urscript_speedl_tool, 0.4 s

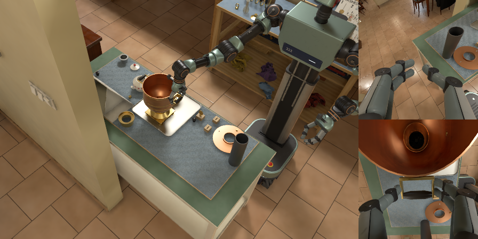R 35 1396 1217, -6 100 4, 65 1 76, 62, tips 0 -42 145, 12 37 146, -12 37 147. L 658 1287 880, -66 65 -38, -29 24 93, 15, tips 0 17 146, 12 -16 147, -12 -15 147. Base. Camera 1664, 3 80 61, 100 -4 0

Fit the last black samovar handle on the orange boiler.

speedl(in_tool([-0.002, -0.001, 0.025, 0.00, 0.00, 0.00]), a=5) # right
rq_move(160) # right
set_thumb([0.000, 0.000, 0.000]) # right
set_index([0.000, 0.000, 0.000]) # right
set_middle([0.000, 0.000, 0.000]) # right
speedl(in_tool([0.000, 0.000, 0.000, 0.00, 0.00, 0.00]), a=5) # left
rq_move(224) # left
set_thumb([0.000, 0.000, 0.000]) # left
set_index([0.000, 0.000, 0.000]) # left
set_middle([0.000, 0.000, 0.000]) # left
set_base([0.000, 0.000, 0.000])
